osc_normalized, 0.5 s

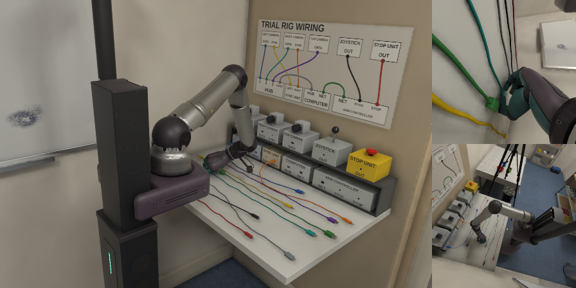R 425 273 2, 0 69 -72, -100 0 0, 6, tips 17 30 106, 18 58 108, 7 44 72, -10 41 63, -22 40 58. Base. Camera -447 -806 683, 60 71 -36, 77 -64 4

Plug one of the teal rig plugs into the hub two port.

[0.006, 0.004, 0.131, -0.003, 0.002, -0.013, 1.00, 0.008, 0.107, -0.061, 0.024, -0.097, -0.079, 0.001, 0.001, -0.031, 0.001, -0.001, -0.024, 0.002, 0.000, -0.018, 0.000, 0.000, 0.000]
